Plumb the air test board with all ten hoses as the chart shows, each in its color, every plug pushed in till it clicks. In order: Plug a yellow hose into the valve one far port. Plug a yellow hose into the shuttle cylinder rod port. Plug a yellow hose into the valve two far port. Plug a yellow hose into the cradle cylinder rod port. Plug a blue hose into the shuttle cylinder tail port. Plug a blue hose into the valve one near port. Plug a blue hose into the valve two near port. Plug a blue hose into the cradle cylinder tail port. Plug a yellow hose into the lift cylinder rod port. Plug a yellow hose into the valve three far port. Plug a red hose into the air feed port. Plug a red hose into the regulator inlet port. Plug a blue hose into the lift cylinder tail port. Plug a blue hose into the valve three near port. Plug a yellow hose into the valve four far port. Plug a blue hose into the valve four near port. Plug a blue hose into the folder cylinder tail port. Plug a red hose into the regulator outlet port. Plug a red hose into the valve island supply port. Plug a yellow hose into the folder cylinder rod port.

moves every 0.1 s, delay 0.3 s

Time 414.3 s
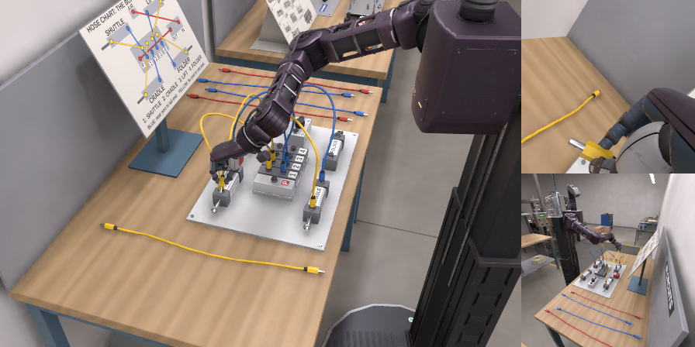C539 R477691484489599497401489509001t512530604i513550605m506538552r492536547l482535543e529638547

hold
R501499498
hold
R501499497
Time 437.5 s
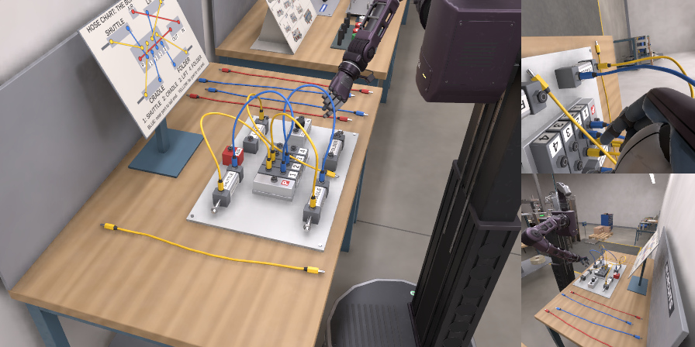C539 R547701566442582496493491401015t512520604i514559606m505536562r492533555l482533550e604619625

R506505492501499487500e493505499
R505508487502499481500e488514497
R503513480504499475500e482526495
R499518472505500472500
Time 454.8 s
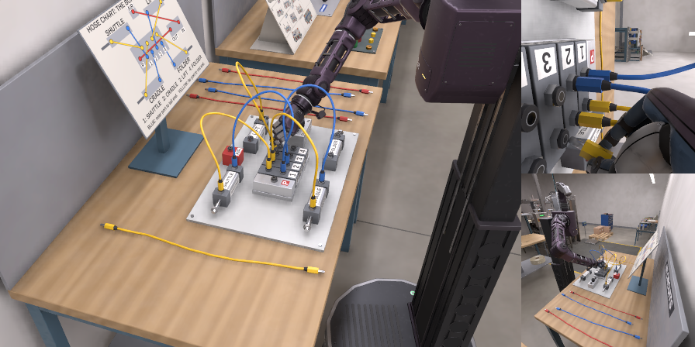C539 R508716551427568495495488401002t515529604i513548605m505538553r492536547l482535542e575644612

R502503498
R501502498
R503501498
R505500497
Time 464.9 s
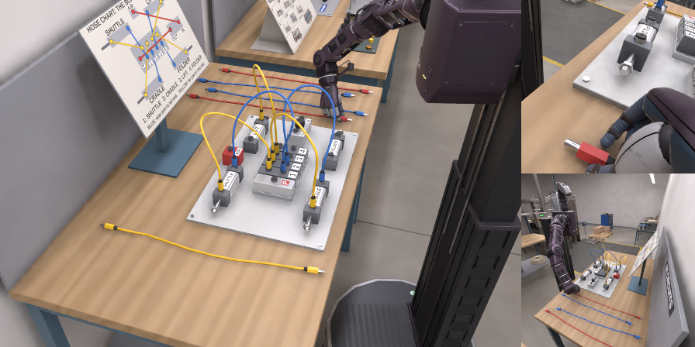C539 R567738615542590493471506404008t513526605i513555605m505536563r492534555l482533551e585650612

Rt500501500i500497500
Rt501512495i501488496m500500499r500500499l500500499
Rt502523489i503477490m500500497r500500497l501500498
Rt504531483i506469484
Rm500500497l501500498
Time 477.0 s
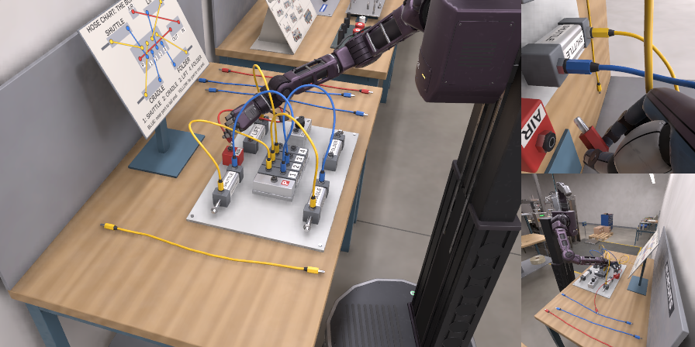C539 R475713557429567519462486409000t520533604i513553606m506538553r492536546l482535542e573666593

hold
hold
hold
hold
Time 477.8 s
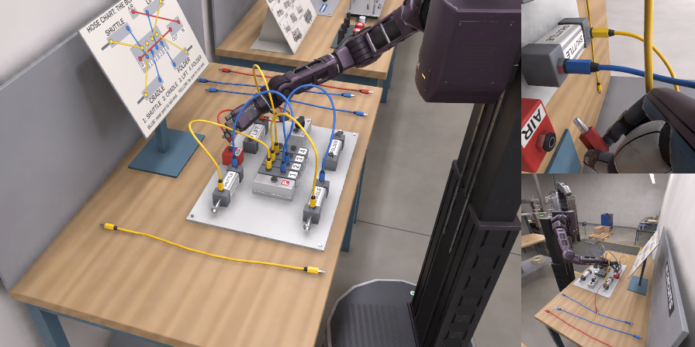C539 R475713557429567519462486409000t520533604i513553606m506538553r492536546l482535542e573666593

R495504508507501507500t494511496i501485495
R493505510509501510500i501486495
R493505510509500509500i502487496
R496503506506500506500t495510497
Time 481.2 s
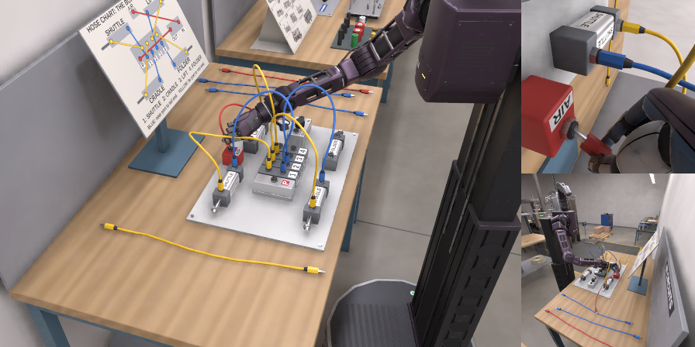C539 R476717558421554529463496407001t514532605i513553606m506538553r492536546l482535542e579673587

Rt502518493i503481493
Rt501513495i502486495
hold
hold
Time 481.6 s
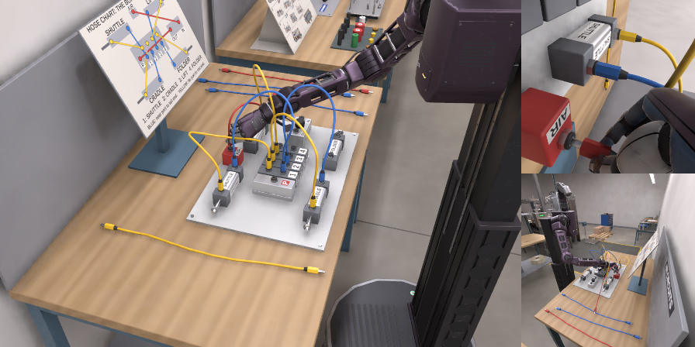C539 R478717557421554529463496407001t513532605i513553606m506538553r492536546l482535542e580674586

hold
hold
hold
R502503500t502515495i503484495
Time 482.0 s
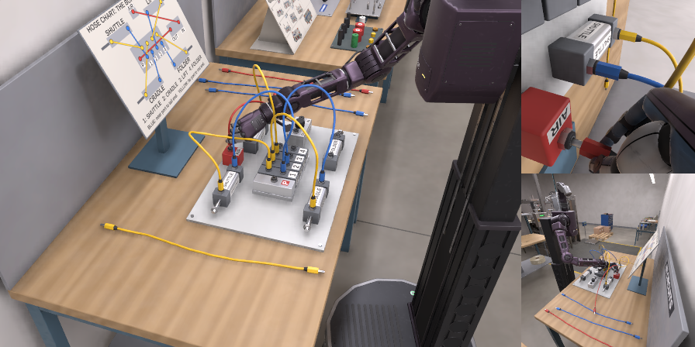C539 R478717557421554529463496407001t512531605i513553606m506538553r492536546l482535542e580674586

R503506500t502516494i503483494
R503509500t502518493i503481493
R501511500t503521491i504478491
R500513500t504524489i505475489
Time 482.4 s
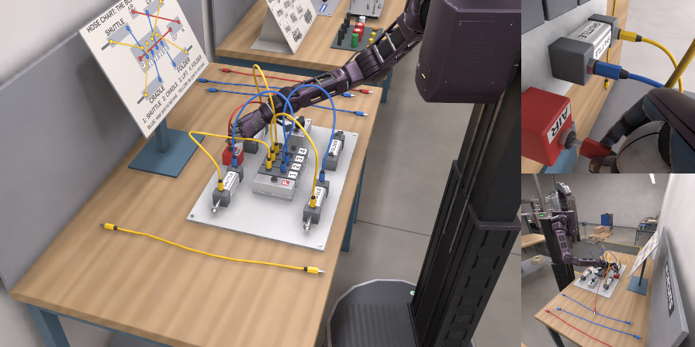C539 R478718557421554529463496407001t512532605i513553606m506538553r492536546l482535542e580674586

R501513500t505526487i506472487
R502510500t506529485i506469485
Rt506531483i507467482
hold
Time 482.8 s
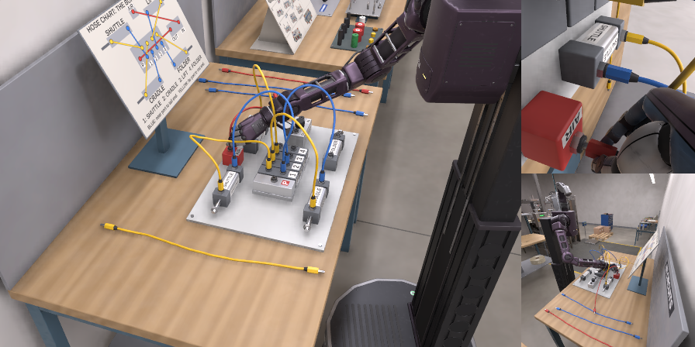C539 R478721557421554529463496407000t510533604i513553606m506538553r492536546l482535542e579674586

hold
hold
hold
hold
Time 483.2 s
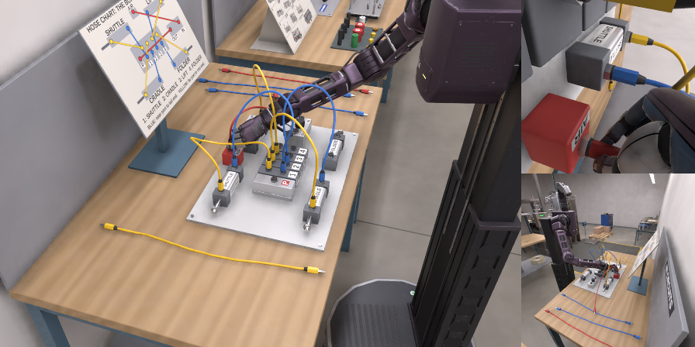C539 R478722557421554529463495407000t510534604i513553606m506538553r492536546l482535542e579674585

R500502500t506527486i506469485m500499501r500500501l500500501
R500500500t504513494i503481493m500500502r500498502
R500500500t503495499i501497498m500497505r500499504l501498504
R500500500t502489500i500503499m500499505r500499505l501498504
Rt502488500r500499504
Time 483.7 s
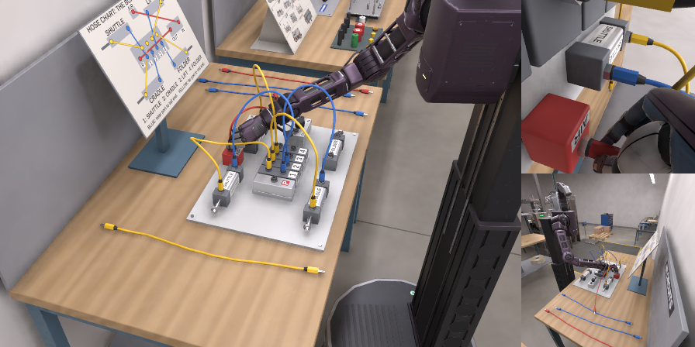C539 R478722557421554529463496407000t510533604i513553606m506538554r492535547l481535543e579674585

R502498499t501491501i500502500m500500502r500500502
R507493497t501497501i500501500m500500502r500500502l500500501
R513488495r500500502l500500501
R518488502t500501500i500499500m500500502l500500501
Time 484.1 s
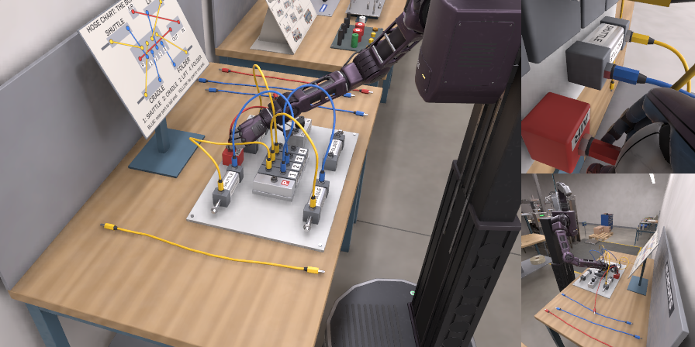C539 R478722557421554529463496407012t512522604i513557605m506536558r492534552l482533547e579674585

R523489510m499500503r500500502l500500501
R528489518m499500503l500500501
R532488522l500500501
R536486524r500500501l500500501
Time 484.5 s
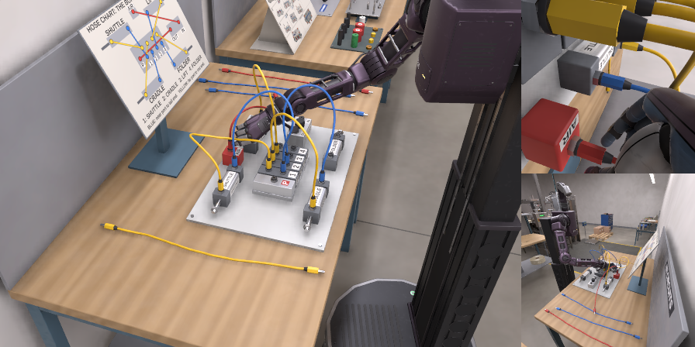C539 R485718558421554529463496407012t513522604i513557605m506536561r492534554l482533548e587675588

R538485524500500499500
R538483523498500496500e533478528
R537482521495500491500l501499501e527469532
R533481517493499487500e515461535
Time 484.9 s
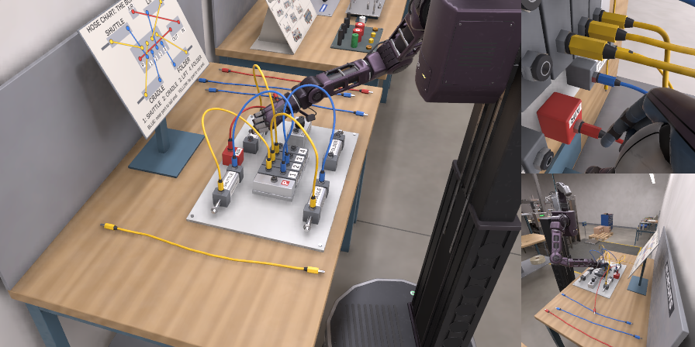C539 R499712568422555529463496407012t513522604i513557605m505536563r492534555l482533549e601670598

R528481514491499483500
R524480513490499482500
R523478513490499481500
R524474513491499481500
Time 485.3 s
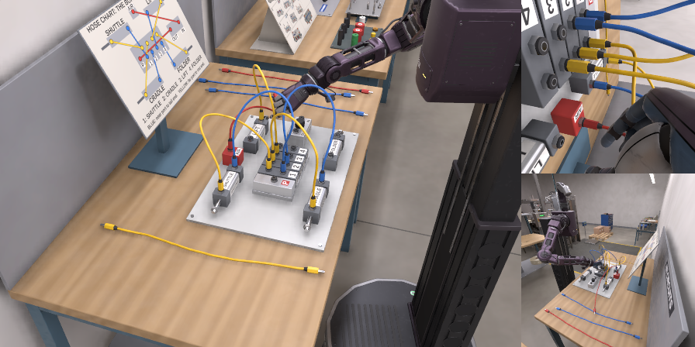C539 R513705575431569523463494407012t513522604i513557605m505536563r492534556l482532550e608656612

R525470514491499482500
R521471513493499487500
R517473512495500491500
R514476510497500493500
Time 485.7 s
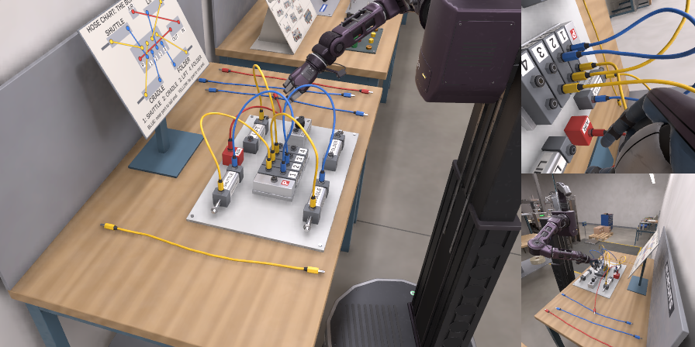C539 R524696580451586512463491408012t513522604i513557605m505536563r492534556l482532550e604629624

R513475510498500495500
R513474511498501497500
R511477509498501498500
R509483507
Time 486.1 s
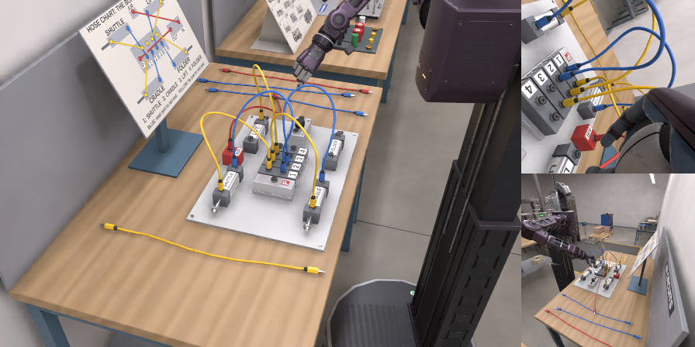C539 R530686585460591507462490408012t513522604i513557605m505536563r492534556l482532550e602605626

R505491503
hold
hold
hold
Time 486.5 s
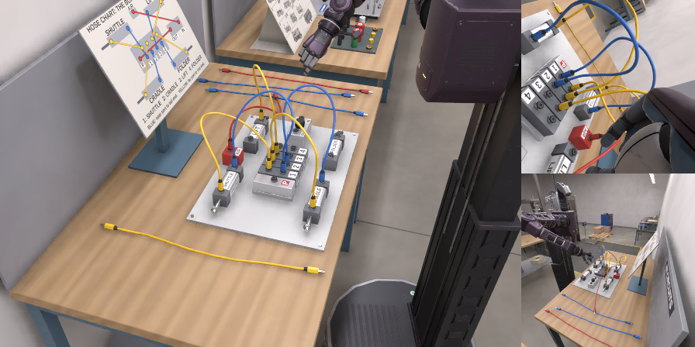C539 R535678589461592506461489409012t513522604i513557605m505536563r492534556l482532550e607598625

hold
hold
R499500498
hold
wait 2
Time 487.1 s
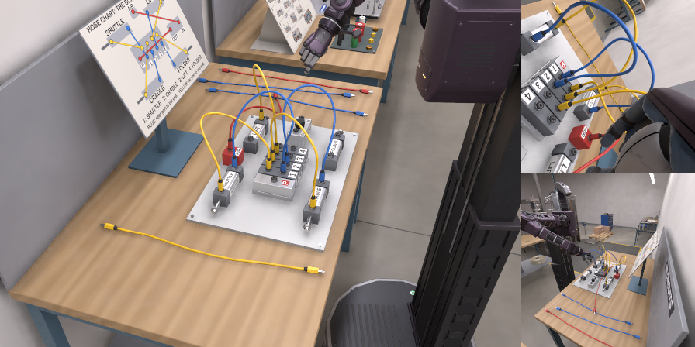C539 R534678589462592506461489408012t513522604i513557605m505536563r492534556l482532550e607598625

B501500499
B506496491
B518487475
B530478458
B539471445
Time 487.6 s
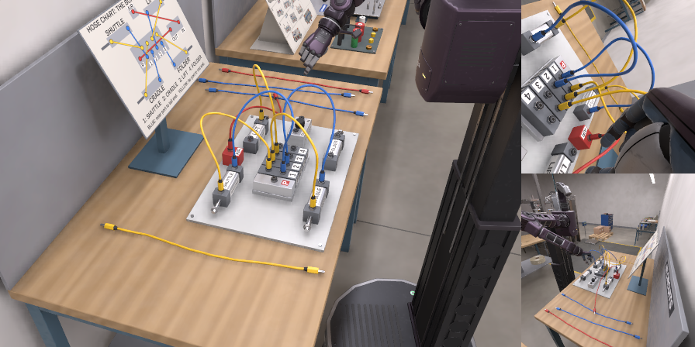C539 R534678589462592506461489409012t513522604i513557605m505536563r492534556l482532550e607598625

B543468439
B543469441
B536474450
B525482465
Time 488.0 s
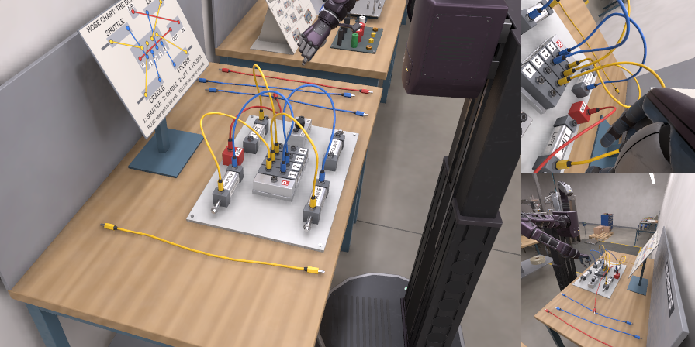C539 R533678610463592511449489414012t513522604i513557605m505536563r492534556l482532550e610598638

B511492483
hold
hold
hold
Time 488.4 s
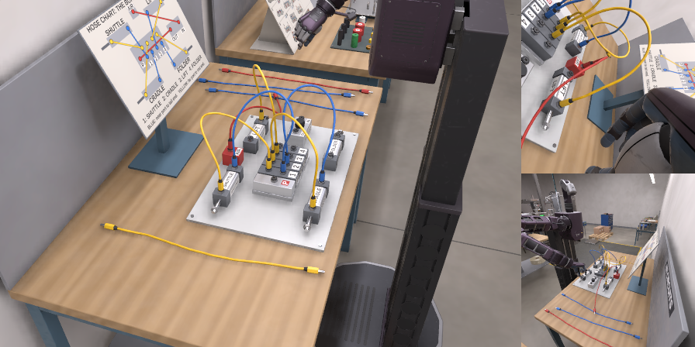C539 R534679632465592515439489422012t513522604i513557605m505536563r492534556l482532550e614598647

hold
hold
hold
hold
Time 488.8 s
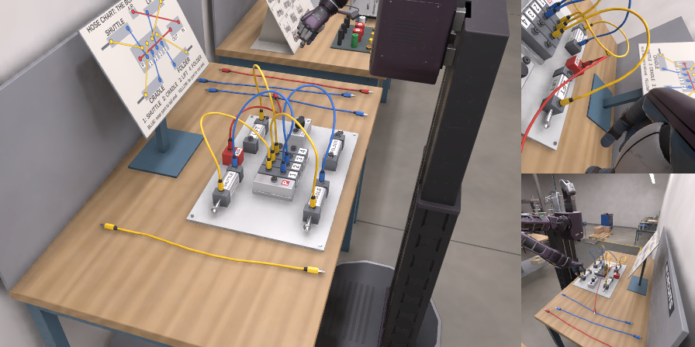C539 R535678630464592516439490422012t513522604i513557605m505536563r492534556l482532550e614598647

hold
hold
hold
R493501509500498500500t500498500i500502500
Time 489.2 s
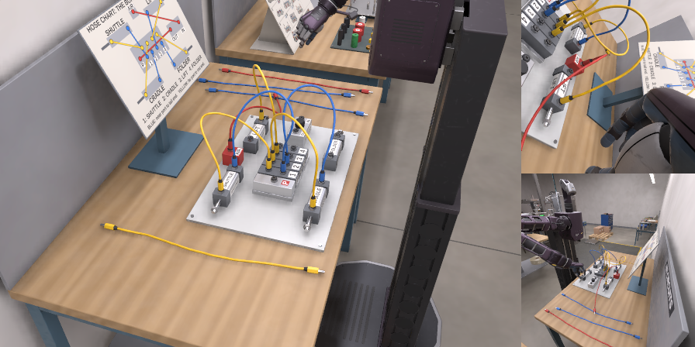C539 R535678631464592515439489422012t513522604i513557605m505536563r492534556l482532550e614598647

R486502520501494500500
R479504529502487501500i500501500
R476506532504481501500
R477507528506475501500
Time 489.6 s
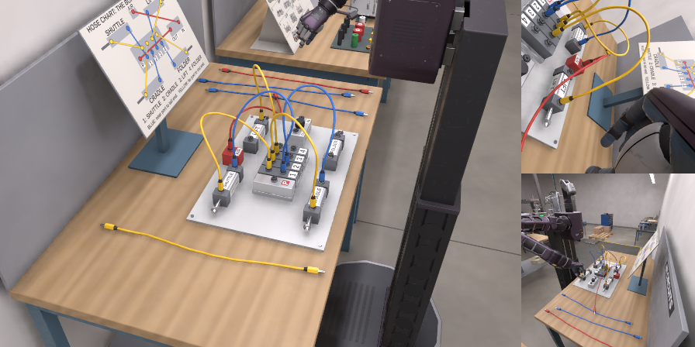C539 R533679633464592515440489421013t513521604i513558605m505536563r492534556l482532550e613601648

R480507520508471501500
R484507510510469500500
R487507504513469500500
R490507500515470498500e470521498
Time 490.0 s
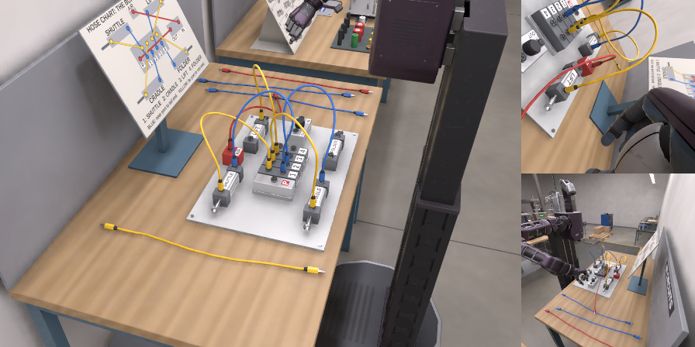C539 R524681645459591509466494406014t513520604i513558605m505536563r492534556l482532550e606621649

R492508497515470497500e470509499
R493509496516470496500e471501500
R494510496517471494500e471494501
R495511495518472493500e470486502
